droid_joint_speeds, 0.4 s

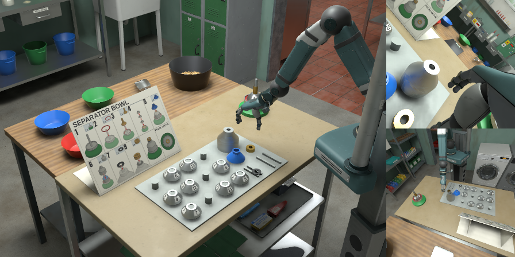R joints -28 31 126 -14 -2, 490 249 111, 2 -1 -100, 87 50 1, 78, tips 15 0 124, 24 93 125, 7 93 126. Torso joints 755. Base. Camera -883 1121 1158, 76 -34 -55, -41 -91 0

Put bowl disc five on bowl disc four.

[-0.44, 0.01, 0.21, -0.21, 0.02, 0.19, 0.000, 0.000, 0.000, 0.000, 0.000, 0.000, 0.000, 0.000, 0.000, 0.000, 0.000, 0.000, 0.000]
